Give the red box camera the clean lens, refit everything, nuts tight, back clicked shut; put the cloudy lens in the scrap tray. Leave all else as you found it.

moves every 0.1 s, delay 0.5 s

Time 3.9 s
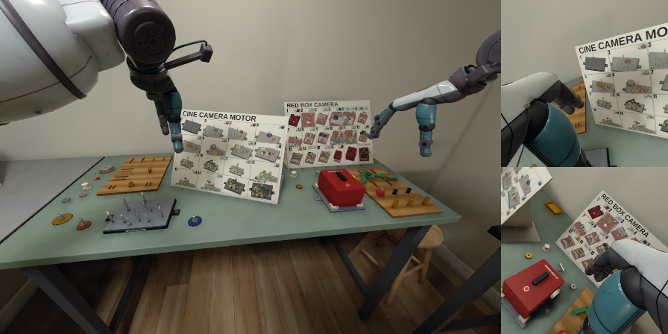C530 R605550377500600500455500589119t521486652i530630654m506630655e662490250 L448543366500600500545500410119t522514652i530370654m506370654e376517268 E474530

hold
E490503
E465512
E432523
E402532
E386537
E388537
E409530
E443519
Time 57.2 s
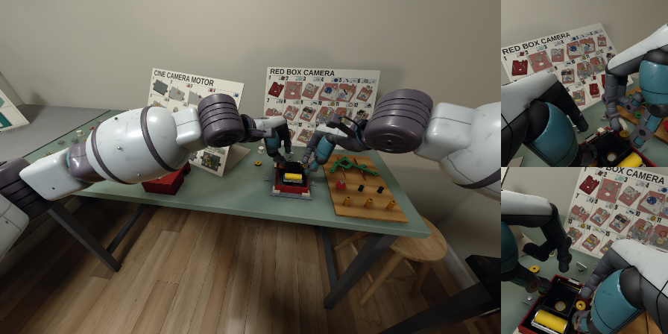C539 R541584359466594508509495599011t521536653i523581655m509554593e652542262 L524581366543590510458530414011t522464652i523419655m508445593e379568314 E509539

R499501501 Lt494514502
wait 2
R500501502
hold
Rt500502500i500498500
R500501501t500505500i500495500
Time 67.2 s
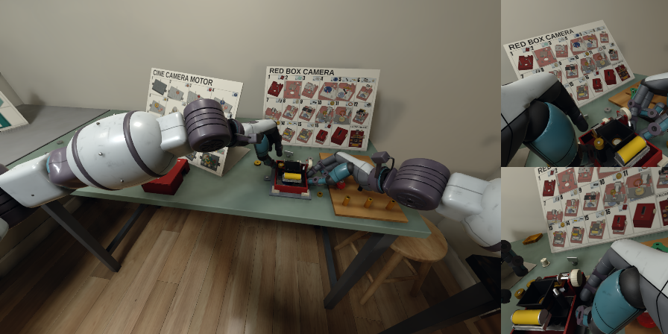C539 R547597359424563518522499597000t520545651i524575653m509555583e660558240 L517583364543590510458530414011t521464653i523419655m508445593e372568309 E509539

hold
R487502500m500500502
Rt502495501m500500502
R487502500500498501500 L500500506
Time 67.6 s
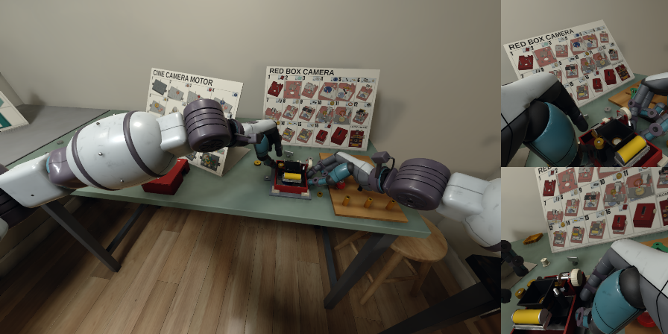C539 R547597359424563518522500597002t520543652i524576654m509555585e660558240 L517583364543590510458530414011t521464653i523419655m508445593e372568309 E509539

Re498500507 L505500517e509497508
L509501518
L512503508
L508503498
L498502494
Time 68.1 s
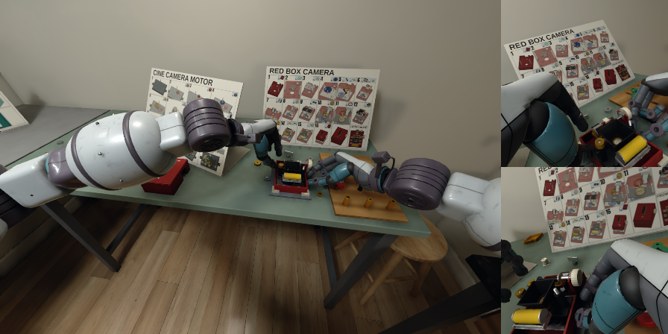C539 R547597359424563517522500598003t519542652i524576654m509554589e660557240 L517583364543590510458530414011t521464653i523419655m508445593e372568309 E509539

L494502492t502502501
Rm500500501 L495501490t503505502
L498501489t503507502
L502501488t505510503
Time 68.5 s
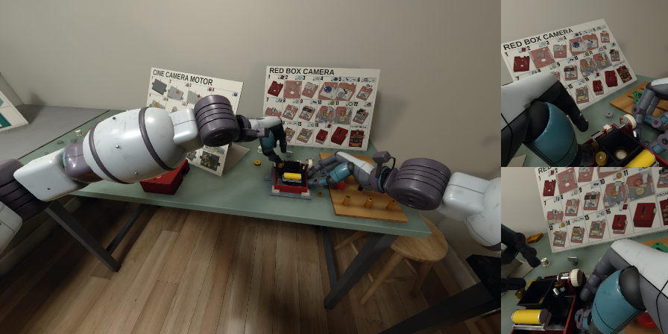C539 R547597359424562517522500598004t519541652i524576654m509554590e660556240 L521583369543590510458529414010t520463653i523419655m508445593e376568312 E509539

L506501489t506512503
L509502492t509514503
L508503490t513515504
L504503485t516516504e501500500
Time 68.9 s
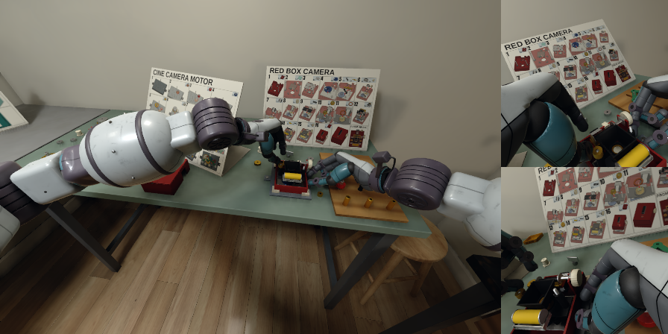C539 R547597359424562517522500598004t519540652i524576654m509554590e660556239 L520583366543590511459530414004t518457651i523419655m508445593e376568311 E509539

L496503488t519516504
L484502505t514505501
L481499519t498495499
L493498525t493492499
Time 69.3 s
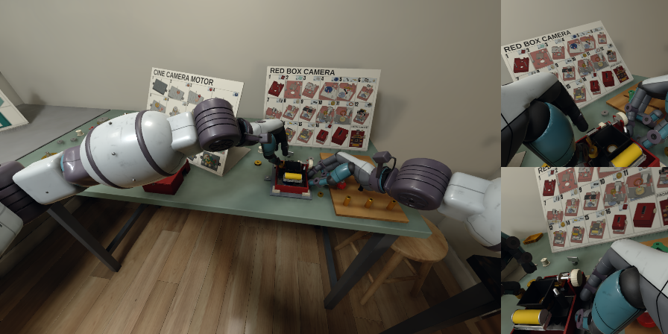C539 R547597359424563517522500598004t519540652i524576654m509554591e661556239 L522582364542590511458530414005t511458651i523419655m508445593e377569312 E509539

L507500520t493492499
L513503508
L508503498
L498502494e498499499
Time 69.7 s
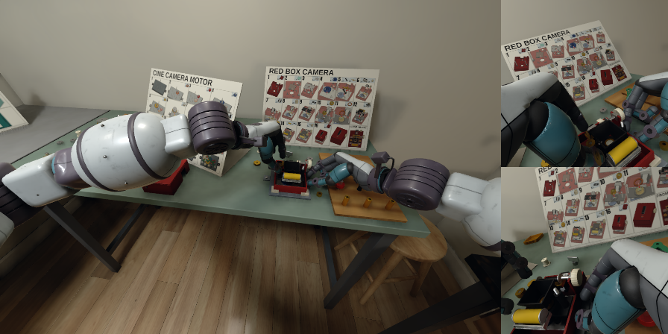C539 R546597359424562517522500598005t519540652i524576654m509554591e660557240 L518583363542590510458530414020t529473655i523419655m508445593e373568310 E509539

L494501491
L495500490
L498501489t503507501
L502501488t504509502
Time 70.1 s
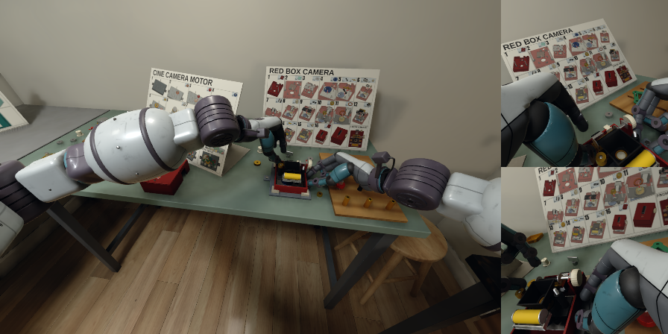C539 R546597359424562517522500598005t519540652i524576654m509554591e660556240 L521583369543590510458529414011t520464653i523419655m508445593e376568312 E509539

L506501489t506511502
L509502492t509513503
L508503490t512514504
L504503485t516515504
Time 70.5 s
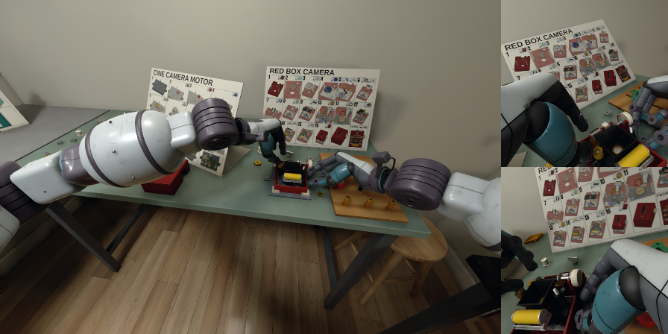C539 R547597359424562517522500598005t519540652i524576654m509554591e660556240 L520583366543590511459530414005t518458652i523419655m508445593e375568311 E509539

L495503488t519516505
L484502504t517507502e485496491
L482499519t499496499
L494498525t493492499
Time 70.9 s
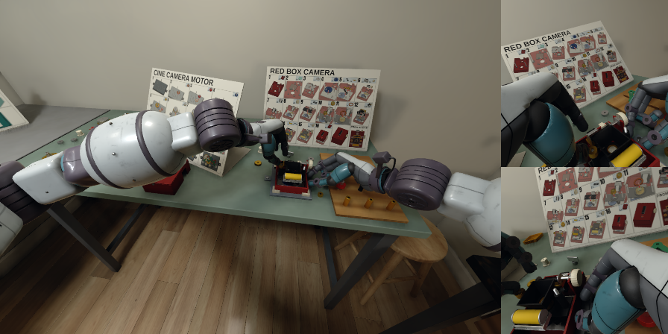C539 R547597359424563517522500598005t519539652i524576654m509554591e661556239 L522583364542590511458530414005t511458650i523419655m508445593e377569312 E509539

L506500520t492492499
L512503508
L508503498t498498499
L499502494
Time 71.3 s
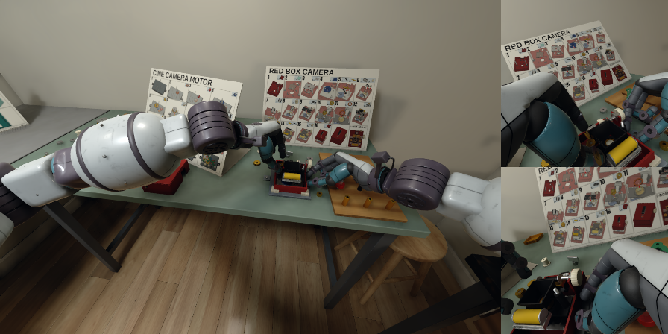C539 R546597359424562517522500598005t519540652i524576654m509554591e660556240 L518583363543590511458530414021t530474655i523419655m508445593e373568310 E509539

L494501492t502501500
L494500490
L498501488t503506502
L502501488e501499501
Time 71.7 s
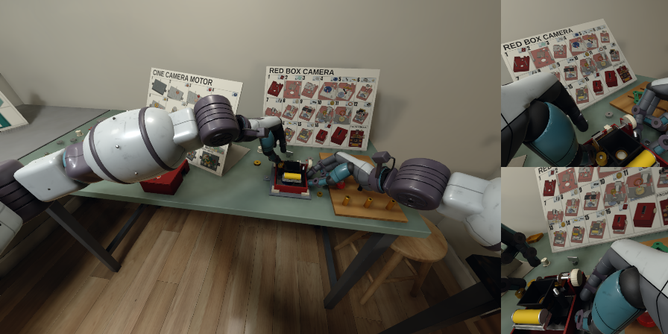C539 R546597359424562517522500598005t519539652i524576654m509554591e660556240 L521583369543590510458529414011t520464653i523419655m508445593e376568312 E509539

L506501490t506509503
L509502493t509511503
L508502491t513510503
L504504486t516510503
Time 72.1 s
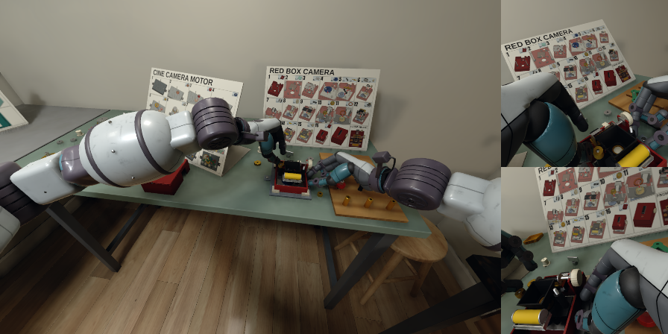C539 R547597359424562517522500598005t519539652i524576654m509554591e660556240 L520583366543590511458530414006t518459652i523419655m508445593e376569311 E509539

L495504491t518506502
L481500507t504498500
L480498519t499496499
L494499525t494495499e501495502
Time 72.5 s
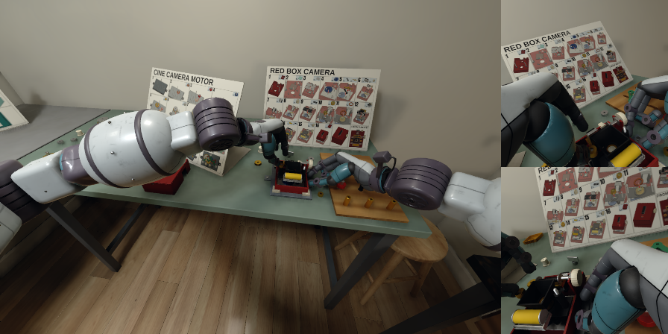C539 R547597359424563517522500598005t519539652i524576654m509554591e661556239 L522582364542590511458530414009t511462652i523419655m508445593e377568312 E509539

L508500520t495496499e511496509
L513502508t496497499
L508503497
L498503494
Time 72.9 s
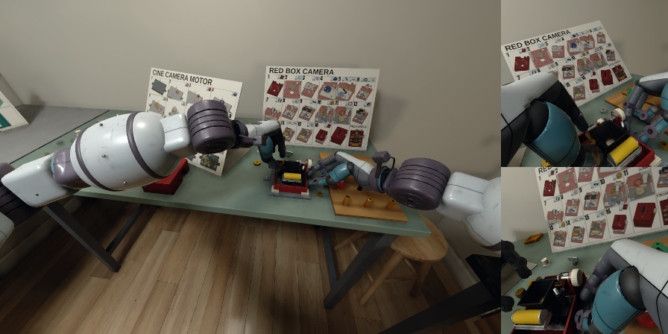C539 R546597359424562517522500598005t519539652i524576654m509554591e660556240 L518582363543590510458530414017t528469654i523419655m508445593e374568310 E509539

L494502492
L495501490t502504501
L498501489t503507502
L501501489t504510503
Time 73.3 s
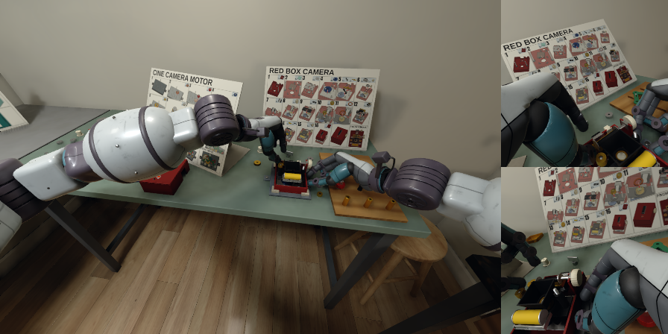C539 R546597359424562517522500598005t519539652i524576654m509554591e660556240 L521583369543590510458529414011t520464653i523419655m508445593e376567312 E509539

L506501490t506512503
L510502491t508514504
L508503490t512515504
L503503485t516516505
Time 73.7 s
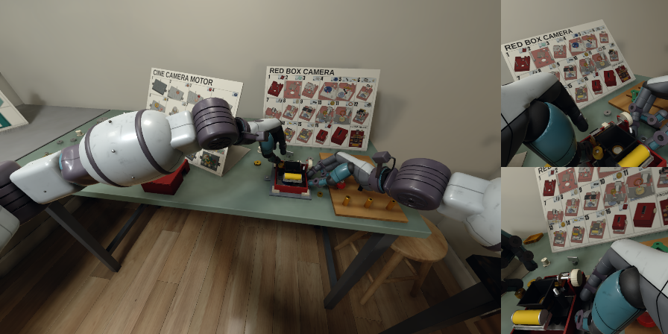C539 R547597359424562517522500598005t519539652i524576654m509554591e660556239 L520583366543590511459530414004t518457651i523419655m508445593e375568311 E509539

L495503488t519517505
L484503503t519509502e486496491
L479500512t500496499
L487499508t493492498
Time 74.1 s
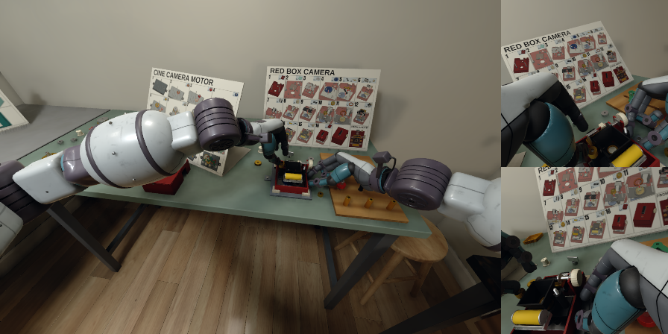C539 R547597359424563517522500598005t519539652i524576654m509554591e661556239 L522582364542590511458530414005t511457650i523419655m508445593e377569312 E509539

Lt491492498
Lt495495499
hold
L500500507
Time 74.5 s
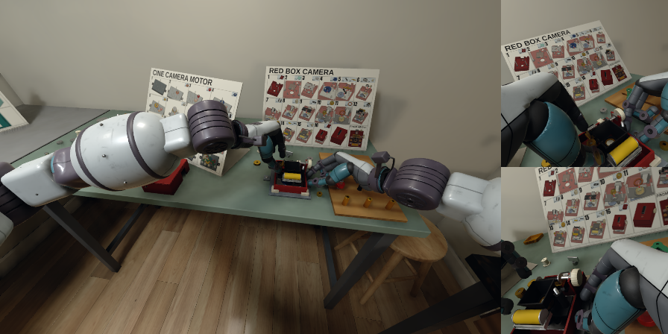C539 R546597359424562517522500598005t519539652i524576654m509554591e660556240 L518582363542590510458530414021t530474655i523419655m508445593e373568310 E509539

L505500518
L509501518
L512503507
L508503498
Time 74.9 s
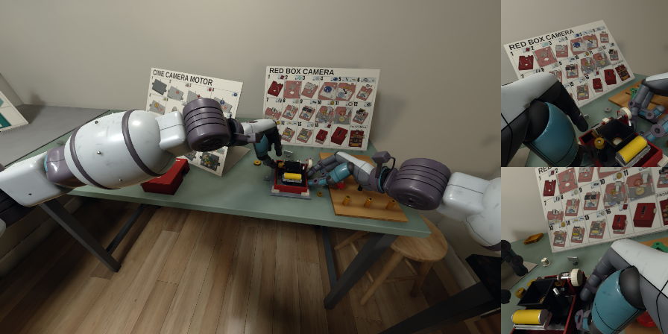C539 R546597359424562517522500598005t519539652i524576654m509554591e660556240 L516582364543590510458530414012t522465653i523419655m508445593e371567309 E509539

L498502495
L494502492
L495501490t503504501
L498501489t503506501e497498498
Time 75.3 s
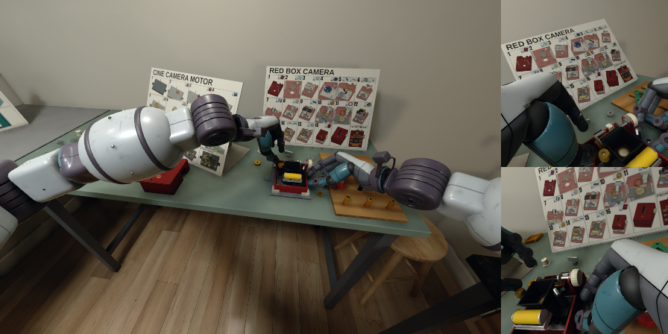C539 R546597359424562517522500598006t519539652i524576654m509554591e660556240 L520582369543590510458529414012t521465653i523419655m508445593e375567311 E509539

L502501489t505508502
L506501490t506510502
L509502492t509510503
L508502491t512509503
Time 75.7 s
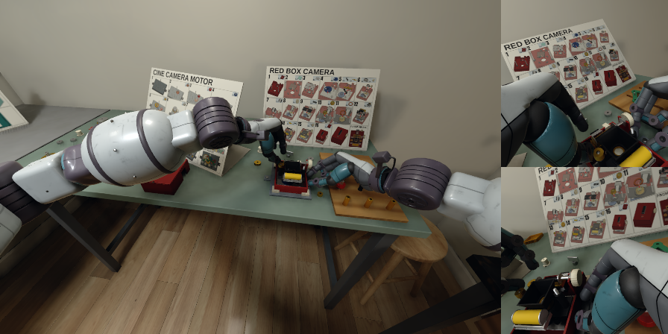C539 R547597359424562517522500598006t519539652i524576654m509554591e660556240 L520583367543590510458530414006t519459652i523419655m508445593e376569312 E509539

L503502489t514501501
L491500495t506496500
L479499506t504496499
L481498518t499496499
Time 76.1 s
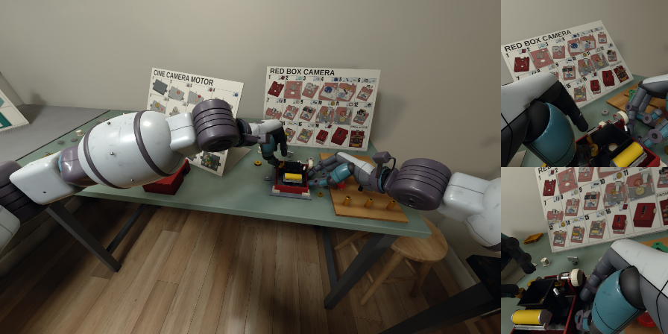C539 R547597359424563517522500598006t519539652i524576654m509554591e661556240 L521583364543590511458530414011t513464652i523419655m508445593e376568312 E509539

L495498525t495496499e501494503
L507500520
L512503508
L508503498
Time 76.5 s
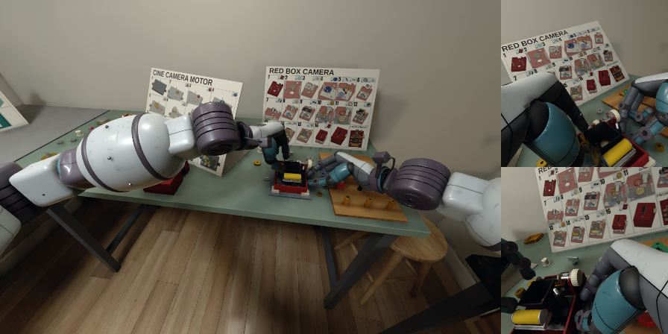C539 R546597359424562517522500598006t519539652i524576654m509554591e660556240 L521583361543590510458530414016t527469654i523419655m508445593e375569311 E509539

L498502494
L494502492
L495501490t502505501
L498501489
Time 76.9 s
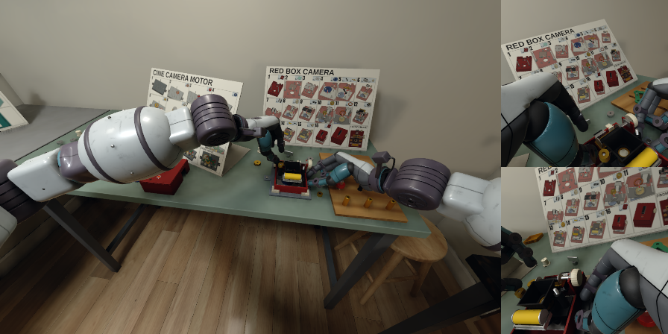C539 R546597359424562517522500598006t519539652i524576654m509554591e660556240 L520582369543590510458529414012t522465653i523419655m508445593e375567311 E509539

L502501488t504509502
L506501489t506511503
L510502492t508512503
L508503491t512511503
